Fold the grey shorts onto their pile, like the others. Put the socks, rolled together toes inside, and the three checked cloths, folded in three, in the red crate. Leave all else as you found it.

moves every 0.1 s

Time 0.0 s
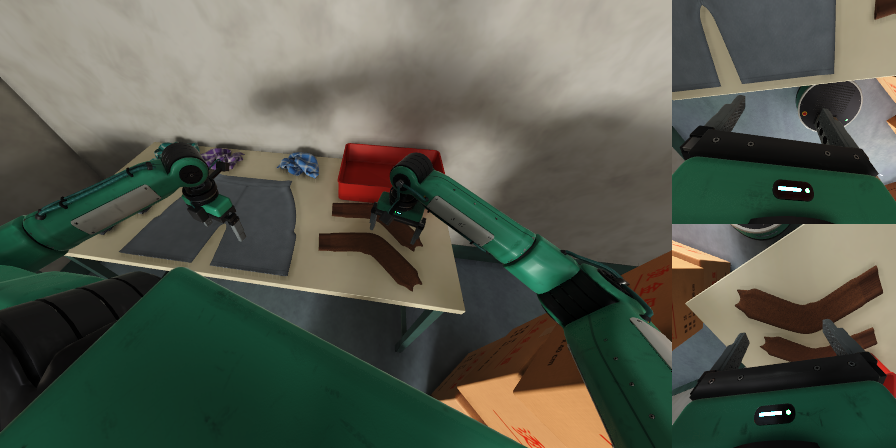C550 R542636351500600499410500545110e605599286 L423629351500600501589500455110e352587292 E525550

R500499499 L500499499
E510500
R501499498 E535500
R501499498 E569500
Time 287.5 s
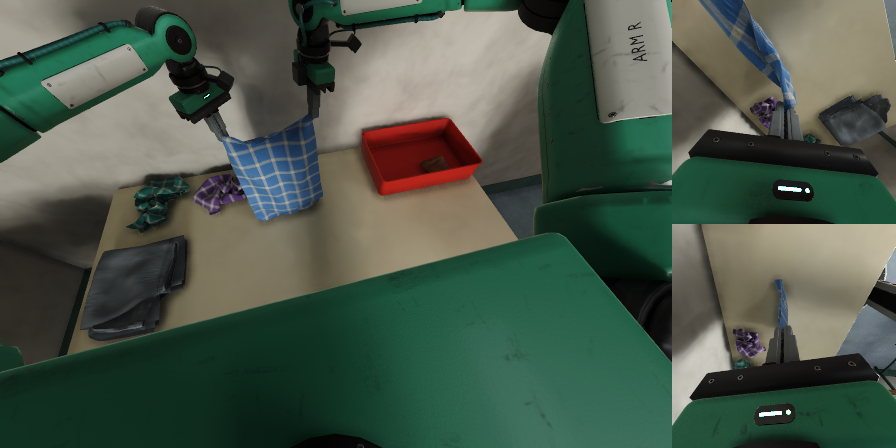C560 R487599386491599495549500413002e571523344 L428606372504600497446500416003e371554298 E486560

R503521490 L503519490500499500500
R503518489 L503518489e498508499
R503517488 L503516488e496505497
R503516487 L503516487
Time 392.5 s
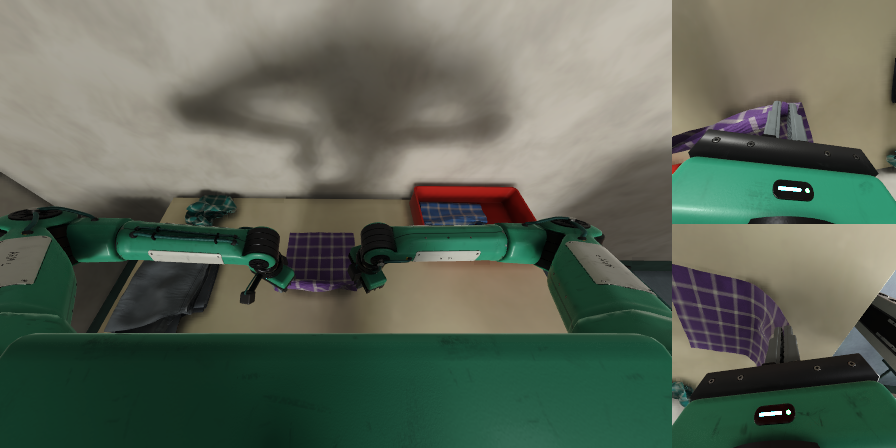C555 R516666310489599496538500407002e614606306 L458668309498600496414500551011e369592305 E500554

R501520473500495500500 L499520472
R501518475500496500500 L499518474
R501515478500496500500 L500515478
R501510484 L499511484
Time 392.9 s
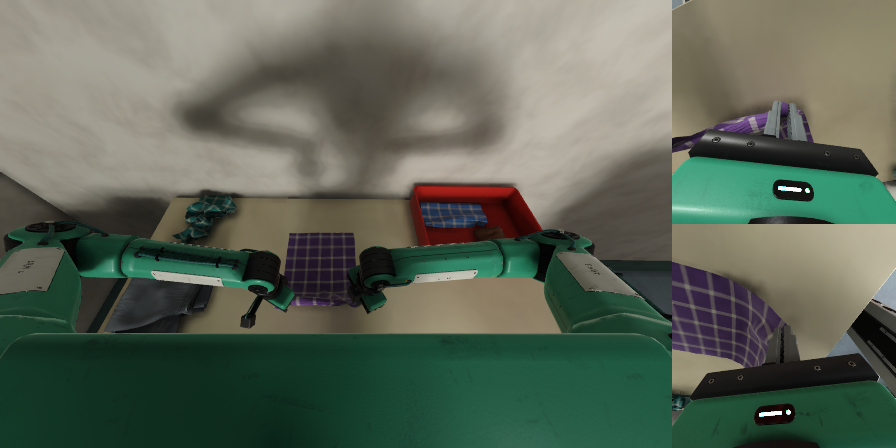C555 R516674300490599495543500410002e614612302 L458676299498600496414500551011e369598302 E500554

R501506489500498500500 L499507489
hold
R501500497
hold
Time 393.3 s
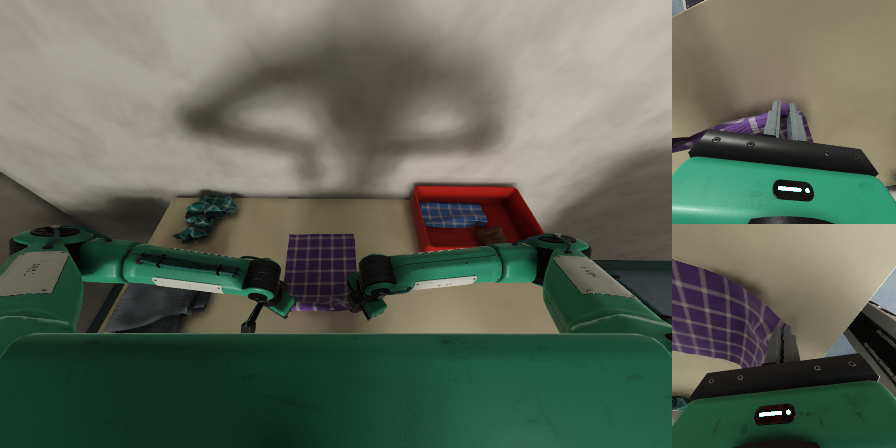C555 R516676298490599495545500410002e614613301 L458678297498600496414500551011e369600301 E500554

hold
L499499497
hold
R501499499 L499500499
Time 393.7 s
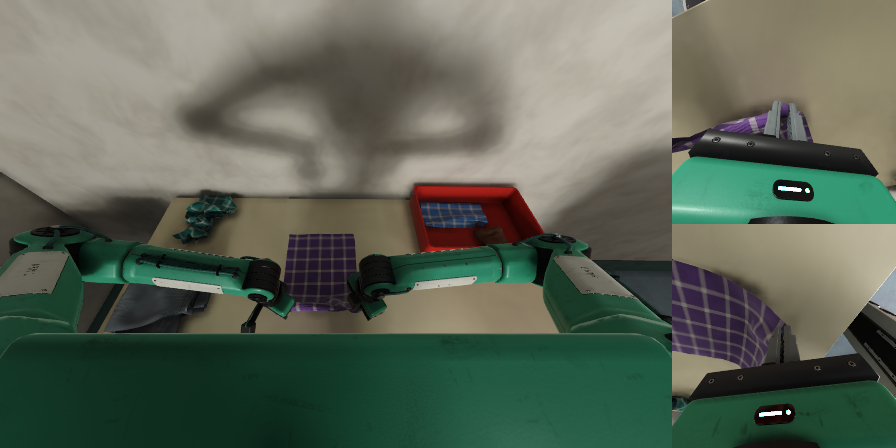C555 R516677298490599495545500410002e614613301 L458678297498600496414500551011e369600301 E500554

R501500502500501500500 L499501502500500501500
R501503506e501497502 L500503505500502501500
R502507512501503500500e500497502 L500507511500504500500
R501510517501504499500 L499511517500505500500
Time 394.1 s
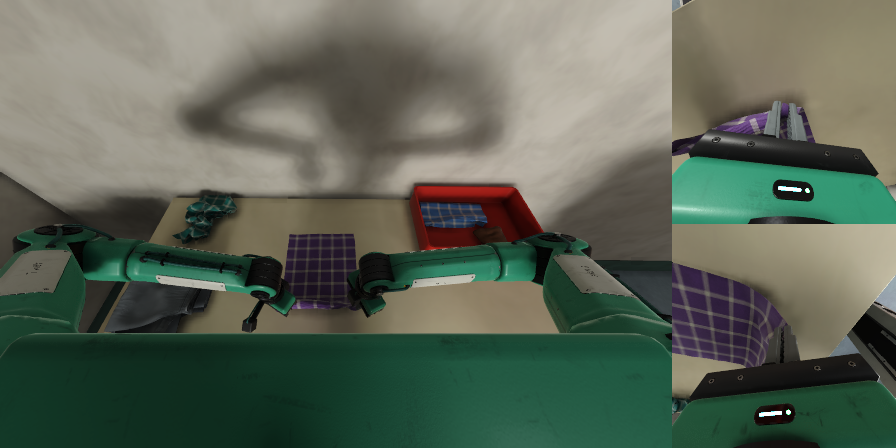C555 R516678300490599495543500410002e614613302 L458679299497600496415500553011e370599302 E500554

R501512521500505498500 L499513521500505500500
R501513523499505499500 L499513523501506500500
R501513524498505499500 L499513525501505500500
R502513525498505499500 L499512525501504500500e507496509
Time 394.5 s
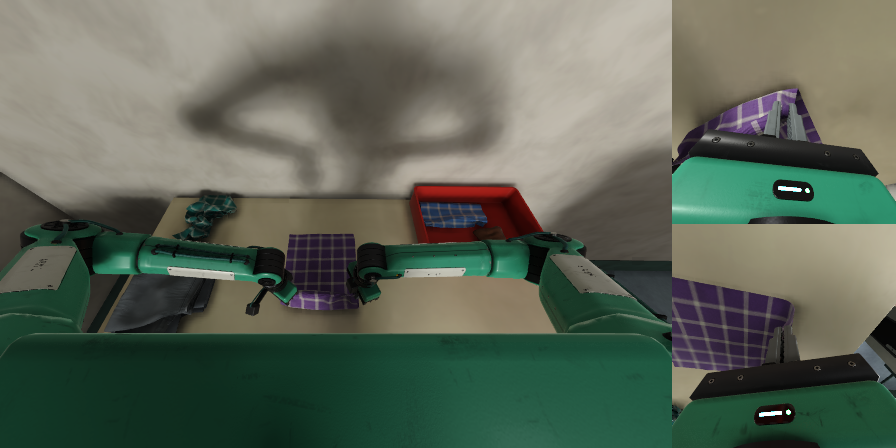C555 R517684311492599495536498407002e612613303 L458686310498600497421500561011e373599305 E500554

R502513525498505499500 L498512526501504500500
R502513525498505499500 L498512526501504499500
R501514524498505499500e491500506 L499512525501504499500
R501514524497506499500 L499512525502504499500
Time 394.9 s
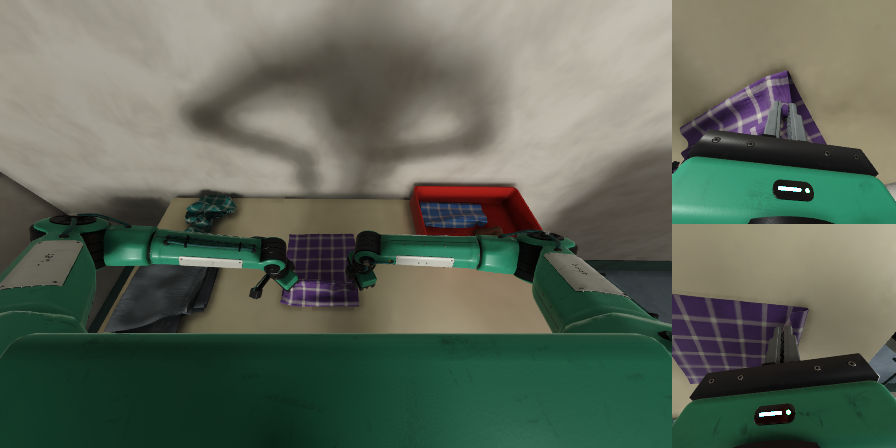C555 R517691322493599491528494404002e609614304 L457692321498600498425500566010e375598308 E500554

R500514525497505499500 L498512526502504499500
R501515524498504498500 L498513525501503499500
R501515523498504498500 L499513525501503499500
R501516521498504498500 L499514523501503499500
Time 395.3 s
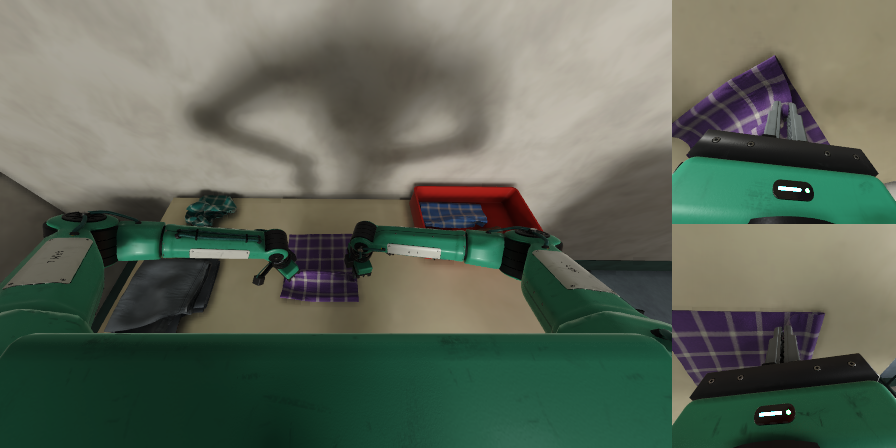C555 R518697333494599488522489403002e603615306 L457698333500600499429500570010e379599310 E500554

R501516518498503498500 L499514519
R501514513498503499500 L500513514
R501510508 L500510508
R501506504 L500506504
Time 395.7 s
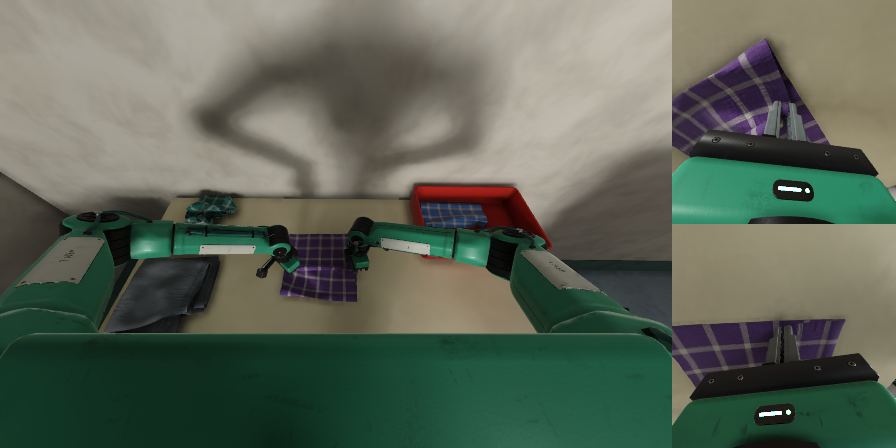C555 R518703339495599485517486403002e598618307 L457703339500600500430500571010e382601311 E500554

hold
hold
L500499499
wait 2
R500498499 L500497498
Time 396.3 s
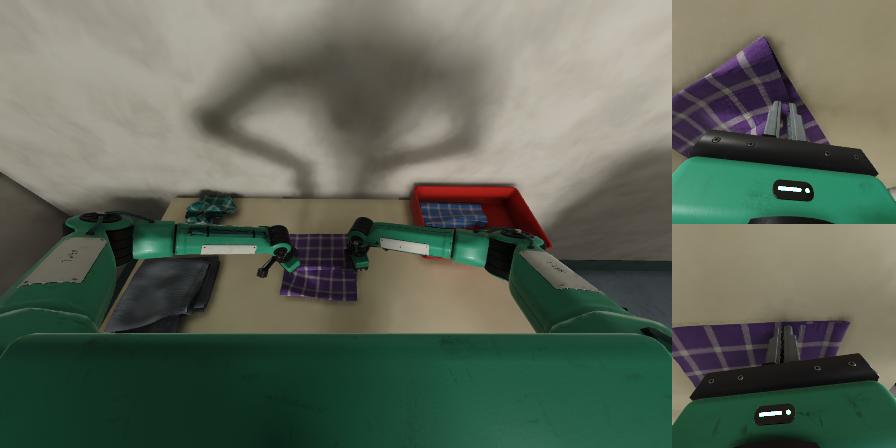C555 R518704339495599485517486403002e598618307 L457704340500600500430500571010e382602311 E500554

R500496497 L500495495
R501493494 L500491491
R501490492 L500487487
R501488489 L500485485
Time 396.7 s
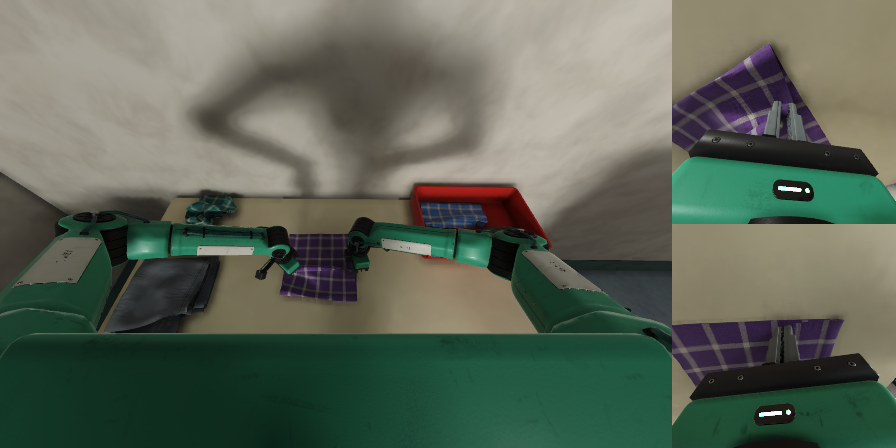C555 R518702338495599485517486403002e600617307 L457701337500600500430500571010e380600310 E500554

R501487488 L499484482
R500487486 L499484480
R500486485 L499484479
R501485482e507494501 L500484477
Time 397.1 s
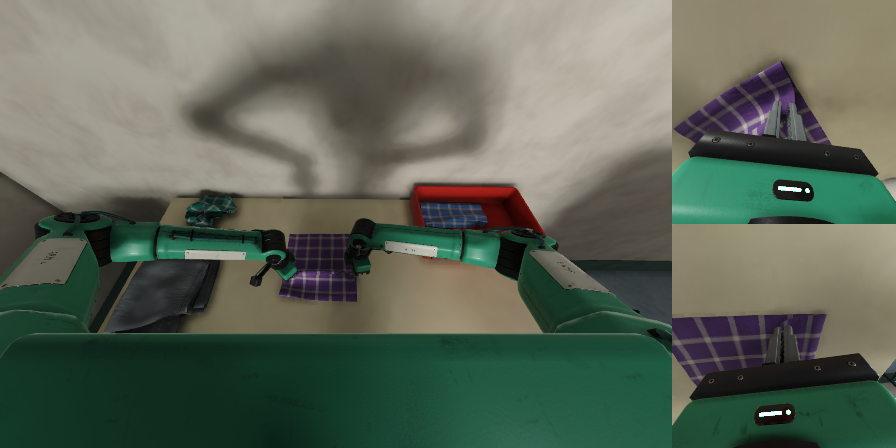C555 R518697333495599485517486402002e603616306 L456695330500600500430500571010e376598308 E500554

R501485481 L500484475
R501487482 L500486477
R501490486 L500489482
R501497495 L500497493
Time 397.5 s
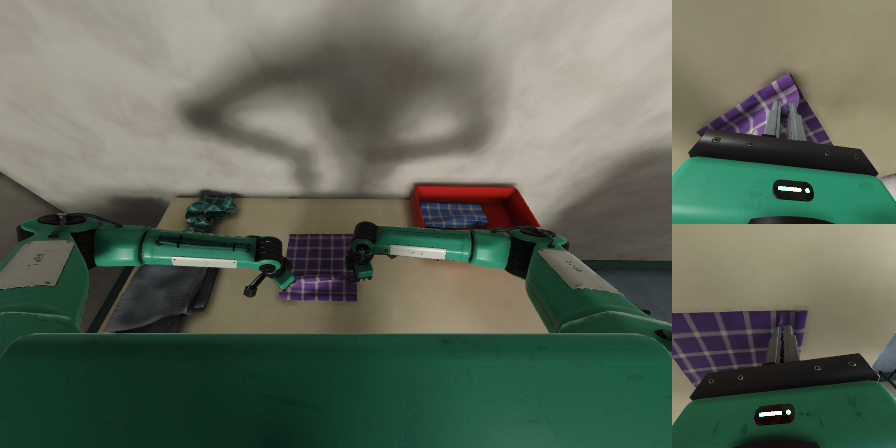C555 R518691325495599485517486402002e606614306 L456688320500600500430500571010e372596306 E500554

R501505505 L499506504
R501513513 L499515512
R501518517 L499520516
R501518515 L500521516
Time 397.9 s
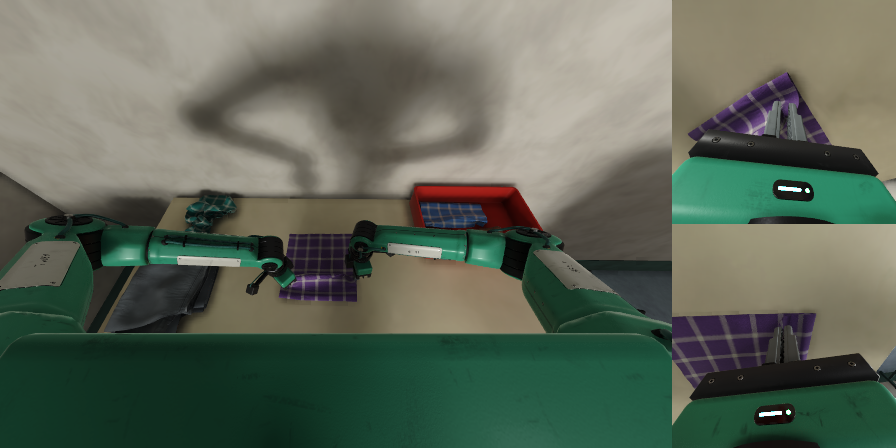C555 R518696330495599485518486403002e604615306 L456694324500600500430500571010e374598307 E500554

R501516513 L500519513
R501514510 L499517511
R501512508 L499514509
R501509506 L500510505
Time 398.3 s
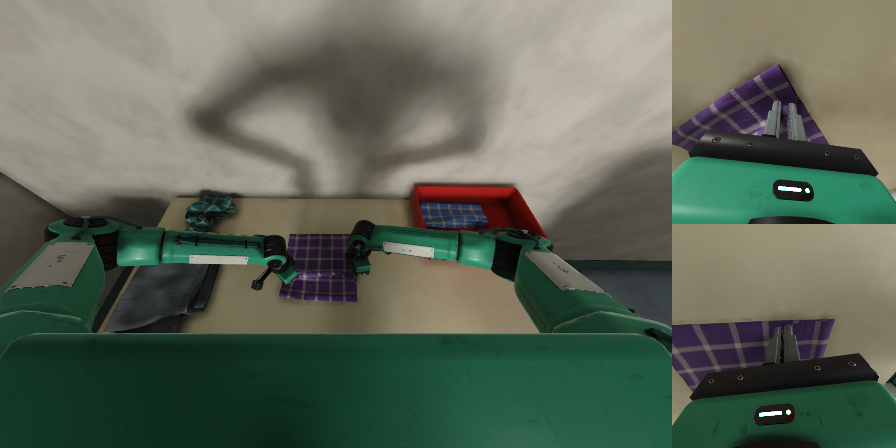C555 R518703335495599485517486403002e600617306 L456702330500600500430500571010e378601308 E500554

R501505503 L499506502
R501502501 L499503501
hold
hold
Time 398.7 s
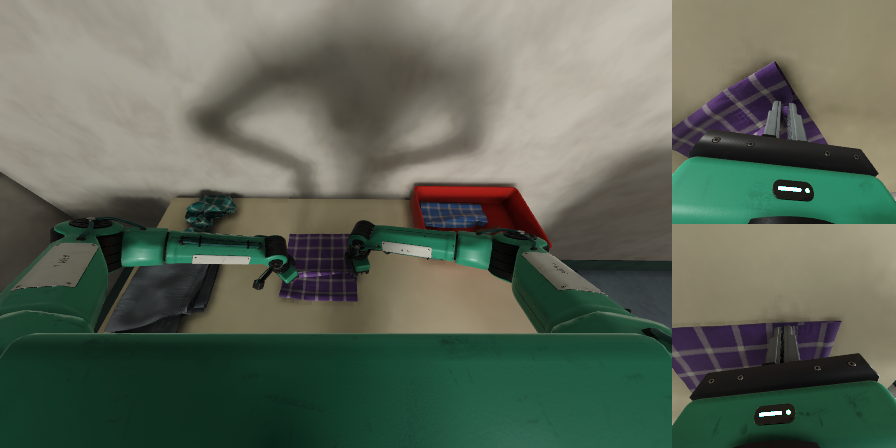C555 R518704336495599485518486403002e600618306 L456703331500600500430500571010e379602308 E500554

hold
R500499501502501500510 L499500500500500501510
R500499503505502500520 L498500501500500501513
R500499504507502500500 L497499501
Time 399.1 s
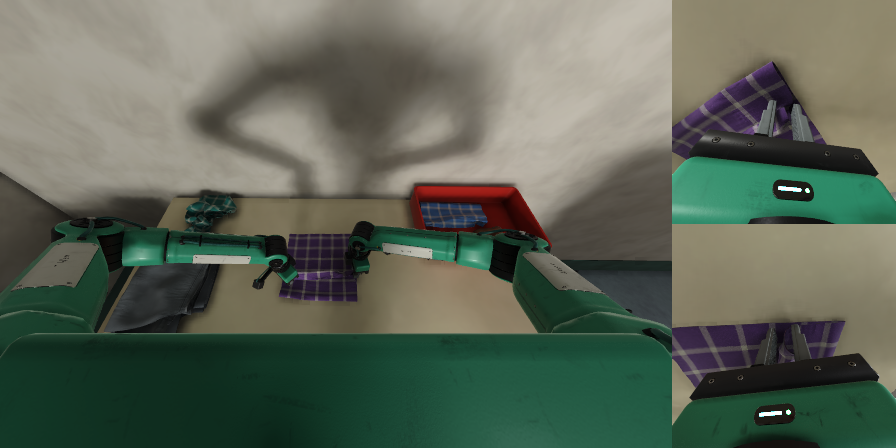C555 R518704337495599490516491402022e600618306 L455704331499600500430500571023e379602308 E500554

R499499504507502500512 L498499501500500500511
R498499504507502500500 L498500502
R499500504506502500500 L498500502
R500500502504501500500
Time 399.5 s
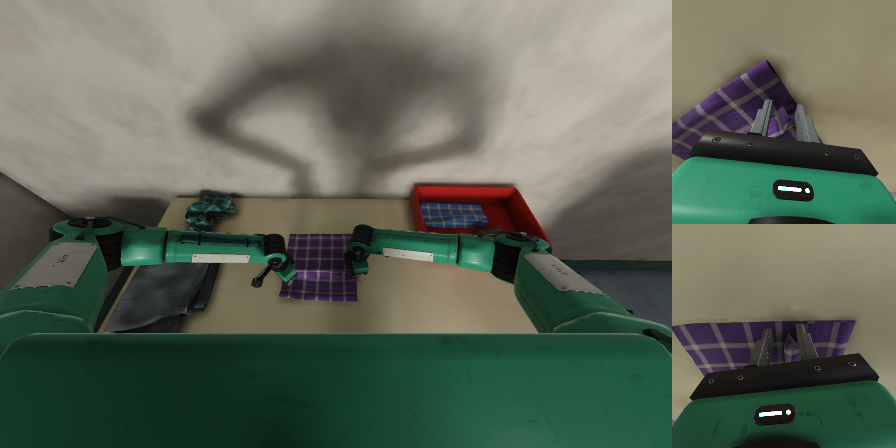C555 R518705340495600499513500401034e601618306 L454704332500600500430500571034e378602308 E500554

R500499500
L500499499
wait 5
L501499499
hold
hold
hold
R500500499 L501500501500501500500
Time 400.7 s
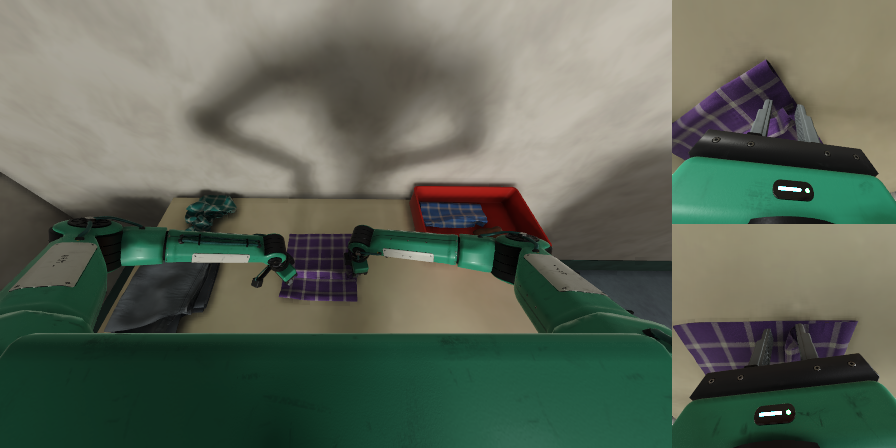C555 R518704340495600500513501401034e601618305 L454704332500600500430500571034e378602308 E500554

R500501500 L501501503500502500500
R499502501 L501502506501504500500
R498502502 L501503509501506500500
R498501504 L501502511500506500500
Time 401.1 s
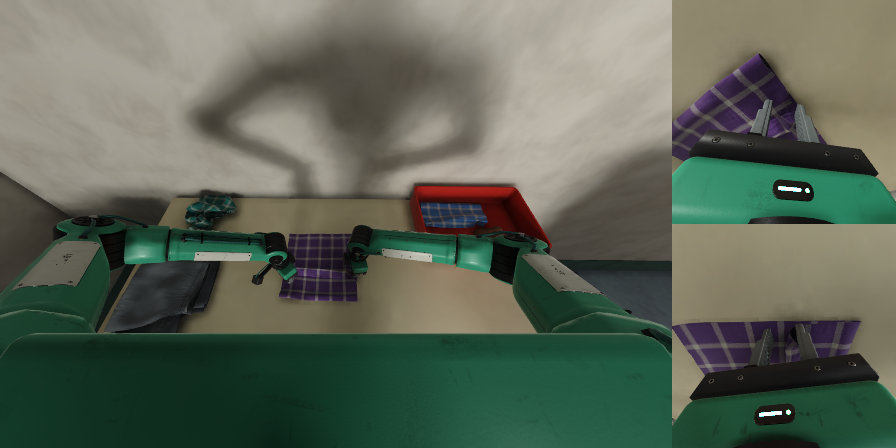C555 R517705340495600500513500401034e600619306 L454705335500600500434500575034e380602309 E500554

R499500507 L500500513500504500500
R499499509e494496506 L500499514500503500500
R499499510 L500499515500503500500
R500499511 L500499515
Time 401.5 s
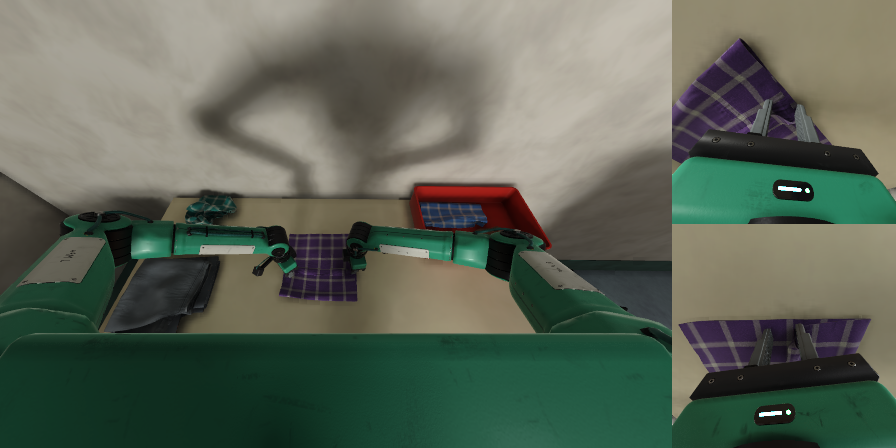C555 R517706344495600500513500401034e598618307 L454706342500600500438500579034e382601311 E500554

R500499512 L500499515500502500500
R500499511 L500499515
R500499510 L500499515
R501499511 L500498514
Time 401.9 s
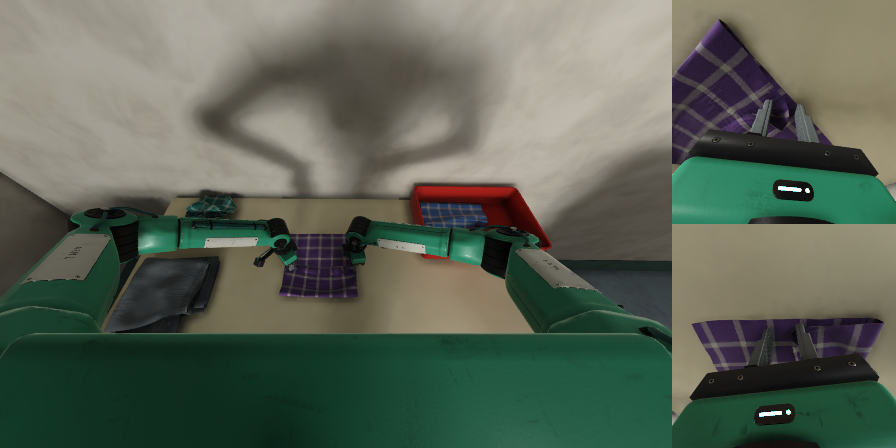C555 R517706349495600500513500401034e596617309 L454706348500600499440500580034e385601313 E500554

R501498511 L500498515
R501497511 L500498514e508497507
R500496511 L500496513
R500494510 L500494511501500500500
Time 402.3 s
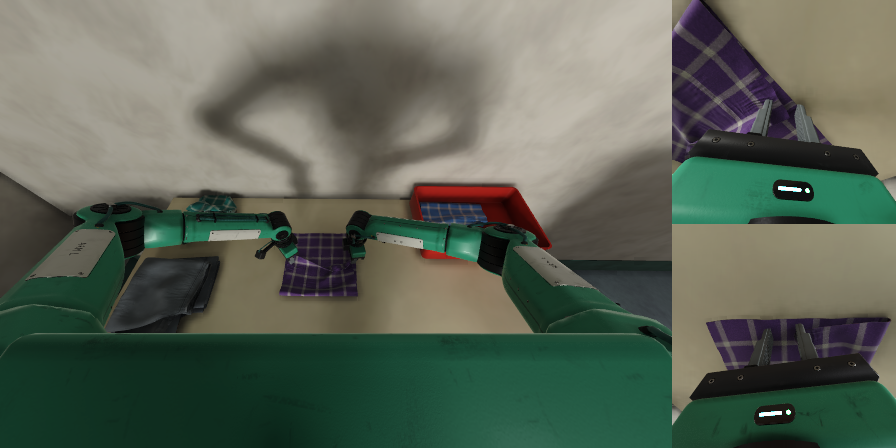C555 R517705355495600500513500401034e594617310 L454705355500600500440500580034e387600315 E500554

R500493509 L500493509
R500493506 L500494506
R500495503 L500495503
hold
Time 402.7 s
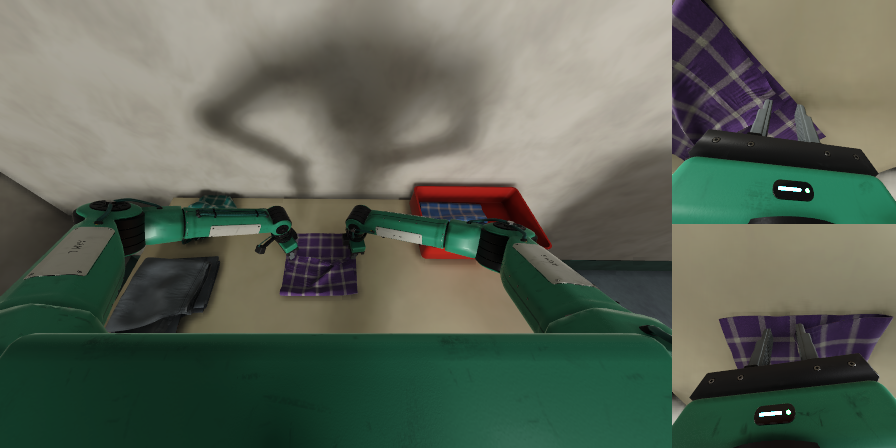C555 R517703358495600500513501401034e593615311 L454703358500600500440500580034e388599316 E500554

R501499500
hold
hold
R501496500 L501496500500498500500
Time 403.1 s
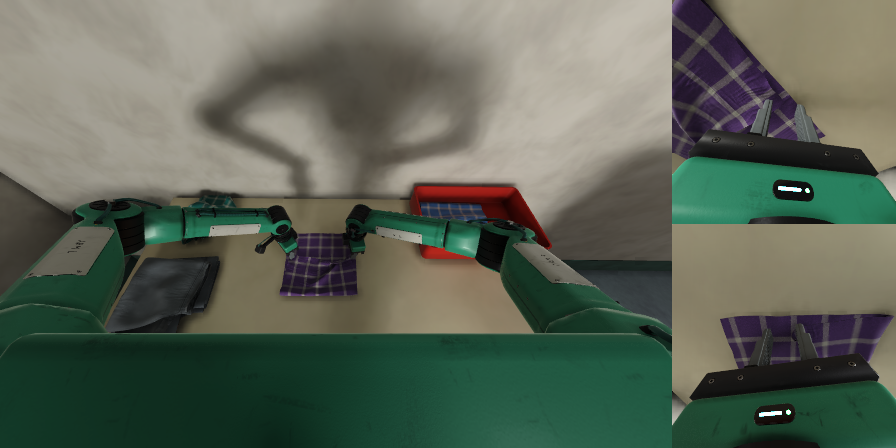C555 R517702358495600500513500401034e593615311 L454702358500600500439500580034e387598316 E500554

R502491501500500499496 L501491501500496500496
R503484502 L500485501500492500500
R503480502500500500495 L500481500500488500491
R502480497 L501480496500485500500
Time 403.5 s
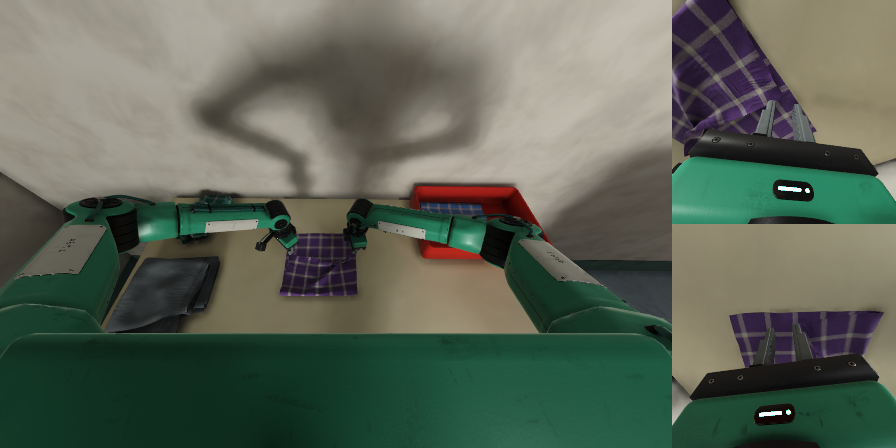C555 R518696359495600500513500401025e595613312 L454696359500600500429500570025e386596316 E500554

R500483491500499500495 L503483491500483500495
R499486482500498500500 L505486483500482500500
R497488475500498500495 L507488478500482500495
R496491471e507498498 L507491474500482500500
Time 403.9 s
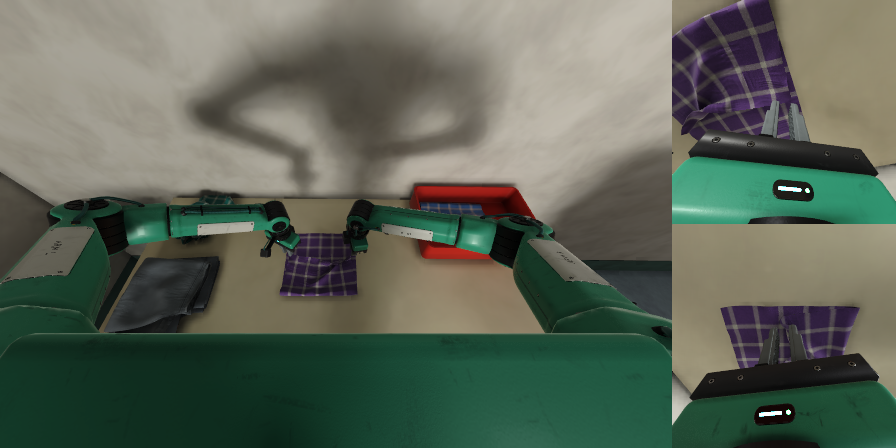C555 R517690351496600500515501401015e599611312 L456690351500600500413500549015e382595314 E500554

R496494471500499500496 L508494473500482500496
R495498473500498500500 L507498473500482501500
R495502474500498500497 L506501474500482501497
R495505475500498501500 L505505474499482500500
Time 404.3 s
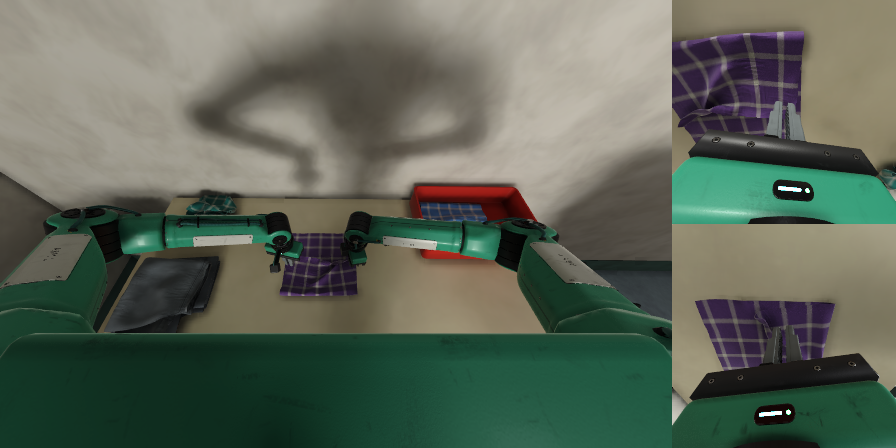C555 R514690340495600500518501402007e601612310 L459690340500600500403500523007e379598311 E500554

R495508476500498501500 L505508473499482500500e499509494
R495510477499498500500 L505509475500484500500
R495510480 L504509478500487500500
R497507486500499500500 L502508483500490500500
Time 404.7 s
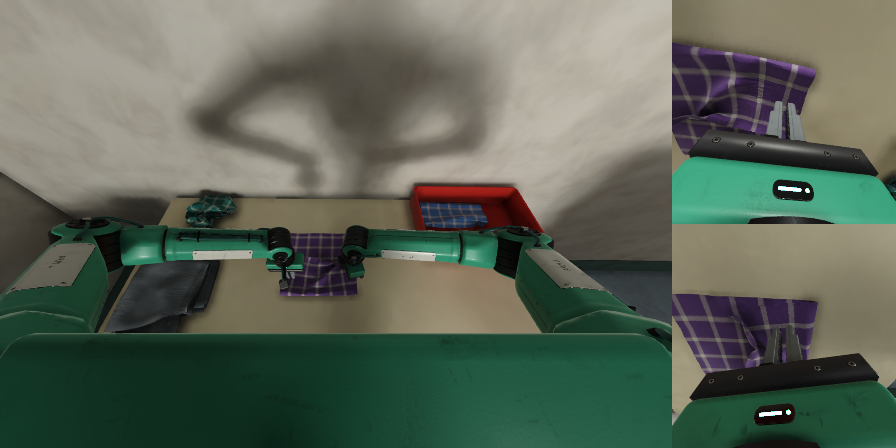C555 R512695331495600499520500402007e601616308 L460695330500600500400500501007e379602308 E500554

R498505491500499500503 L502506489500494500503
R499502495500499500503 L501503495500498500503
R500500498500500500497
hold
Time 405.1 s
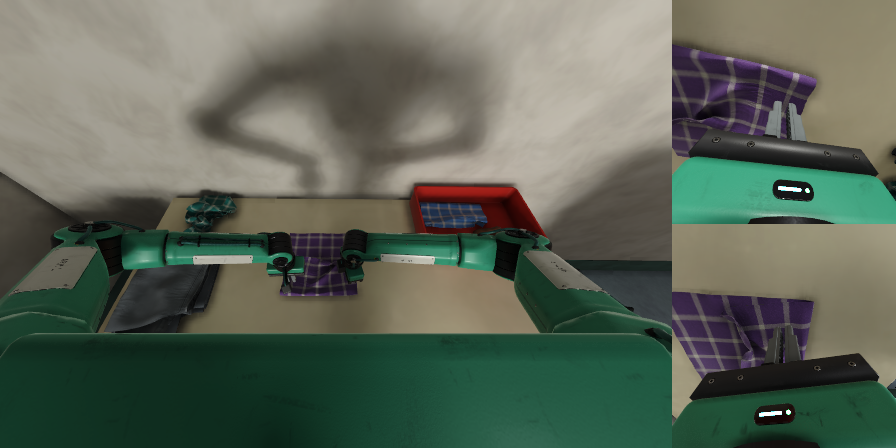C555 R512696330495600499521500402003e600617307 L461696329500600500400500498009e379604307 E500554

hold
hold
L500499499500500500503
L500499499500500500503
L501499499500500500496
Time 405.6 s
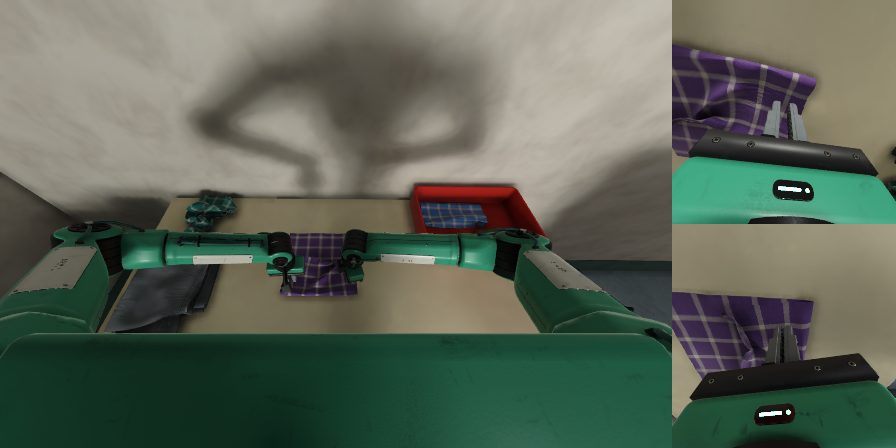C555 R512696330495600499521500402003e601617307 L461696329500600500400500498012e379604307 E500554

hold
hold
L500499499
R500503499 L500503499
R500511500501500499500 L500510500
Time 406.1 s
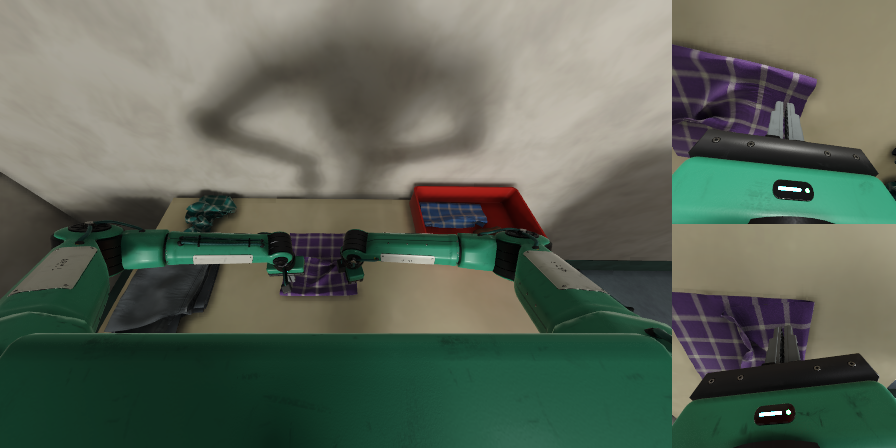C555 R512696330495600499521500402003e600617307 L461696329500600500400500498004e379604307 E500554

R500516501501500498500e491504502 L500515500
R500517502501500498500 L500516500
R500516502501500498500 L500516500
R501517501500500498500 L501516500
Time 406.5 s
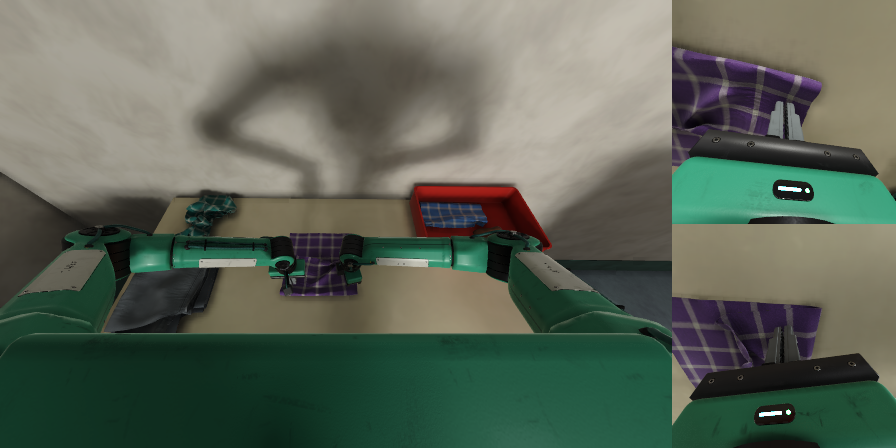C555 R512704331499600500521501402003e597619307 L461703329500600499400500498004e381608306 E500554

R501513500500500498500 L501512500
L500505500
hold
R500499500
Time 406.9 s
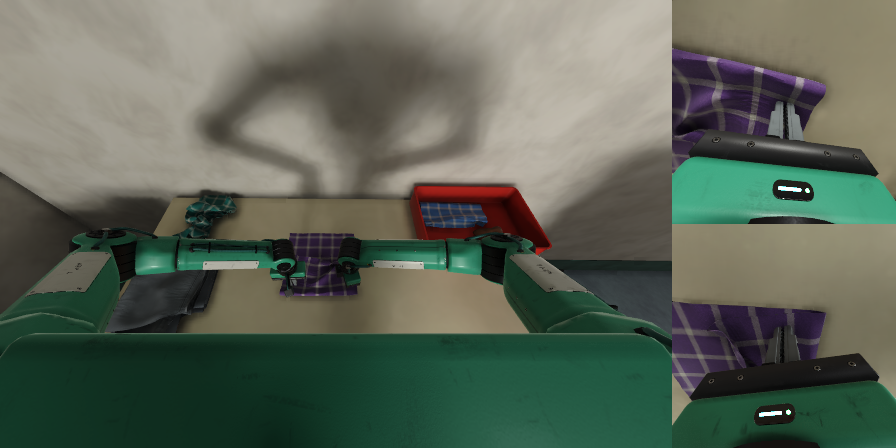C555 R512707331500600500521500402003e595621307 L461707330500600500400500498004e382609306 E500554

L501499499
L501499499501500500497
R500499498
R501499494 L500499495500500500506
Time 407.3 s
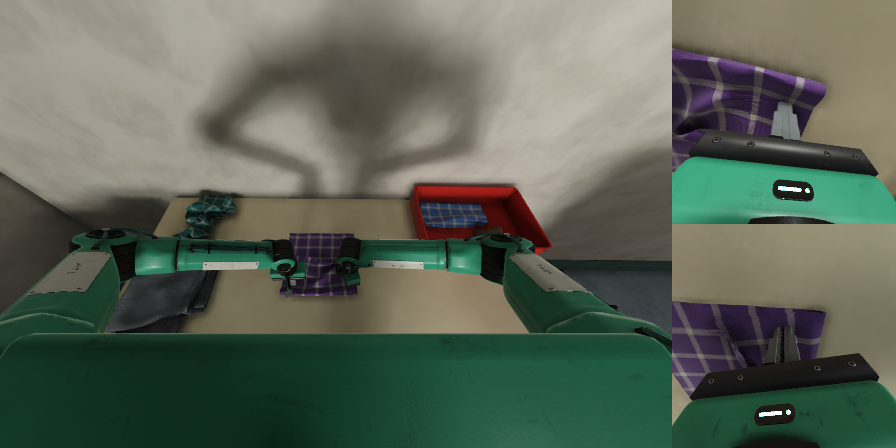C555 R512707331500600500521500402003e595621307 L461707330500600500400500498000e382609306 E500554

R502499491 L500499492
R502499489 L500499491
R502499489 L499499492
R502499489 L499499492
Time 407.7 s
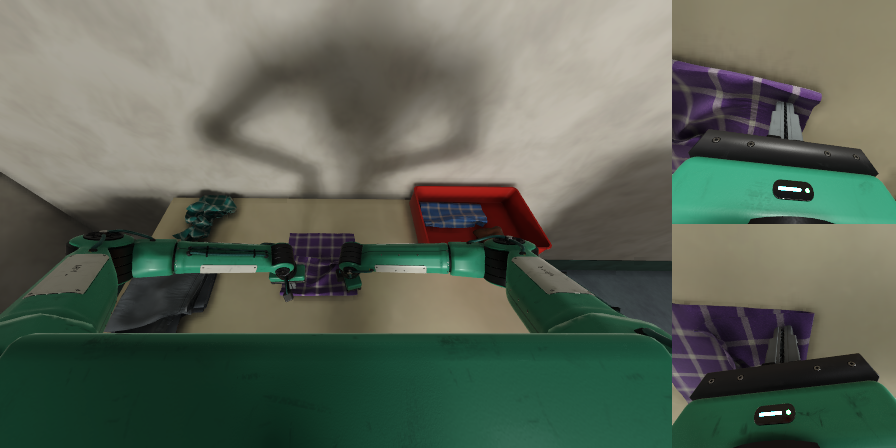C555 R512707327500600500521500402003e597621305 L460707326500600500400500498002e381609305 E500554

R502500489 L500499491
R502500489 L500499491
R502499489 L500500492
R502499489 L500500491
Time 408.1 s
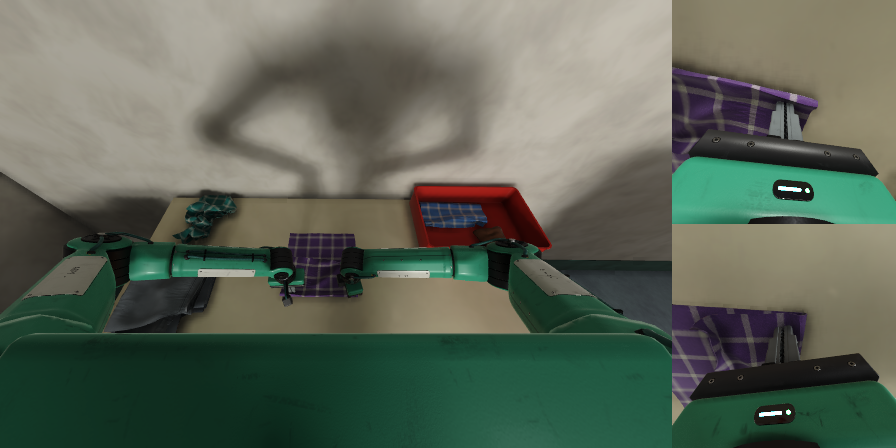C555 R513707322500600500521500402003e598622304 L460707323500600500400500498002e380610304 E500554

R502500488e503499499 L500499491
R502500489 L500499491
R502499490 L500499492
L500499494
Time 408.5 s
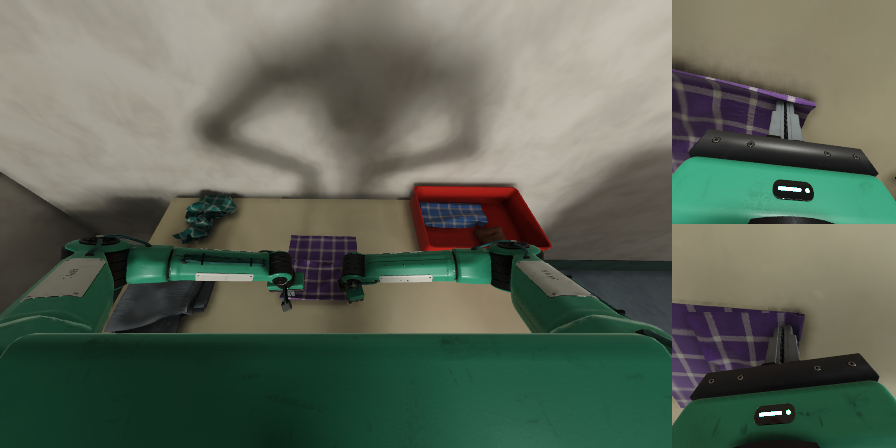C555 R513707318500600500521500402003e599622303 L460707320500600500400500498002e379610302 E500554

R501500497
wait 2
R500499499
hold
R500498499 L500498500
R500494500 L501495500
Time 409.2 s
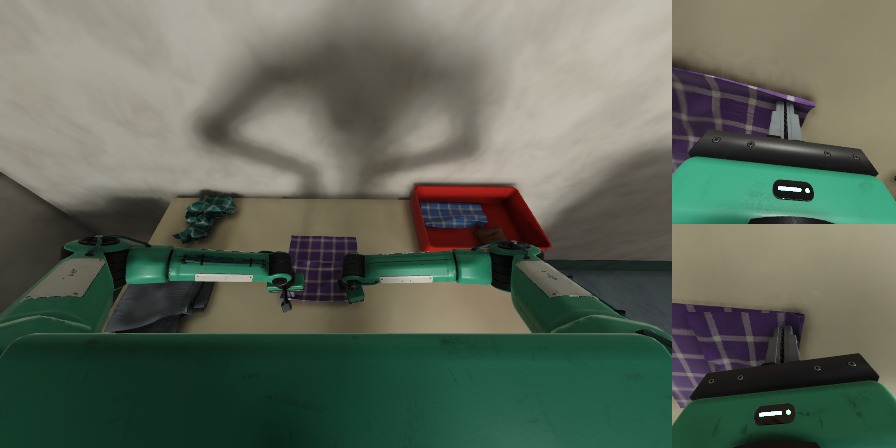C555 R513707318500600500521500402003e599623303 L460707320500600500400500498002e379610302 E500554

R499490503 L501491502
R497486506 L502487505
R496486511 L503487511
R495491519 L505492520
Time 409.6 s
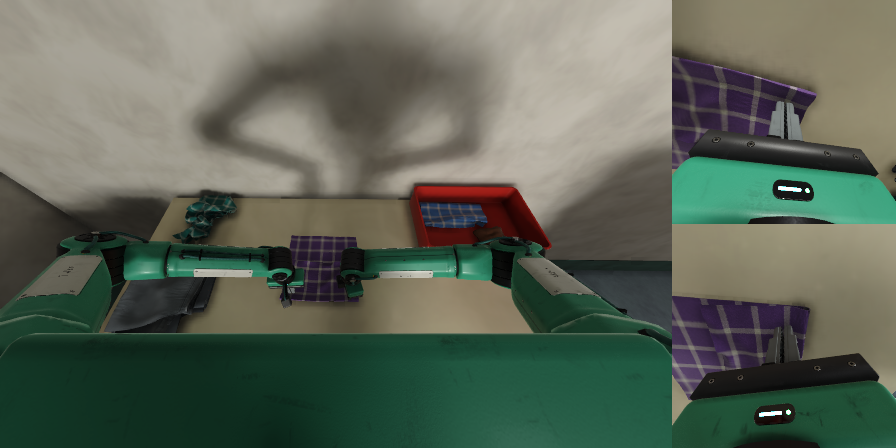C555 R512702321500600500521500402003e599621305 L461702322500600500400500498002e379608304 E500554

R495497525 L505496526
R496499527e490494510 L504499527
R498503524e491495509 L503503524
R499511517 L502510518
